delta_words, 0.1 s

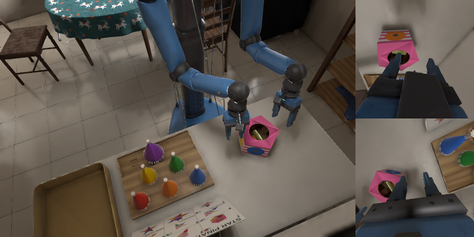R 154 870 462, 1 97 -26, -99 -3 -13, 44. L 374 899 548, -5 94 -34, 49 -27 -83, 70. Base. Camera 1094, -8 84 54, 100 10 0

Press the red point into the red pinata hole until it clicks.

R left 54 up 11 near 31 tipnear 3 cw 8 tipleft 1 L left 29 down 4 near 37 tipaway 4 cw 6 tipleft 7 B500500500
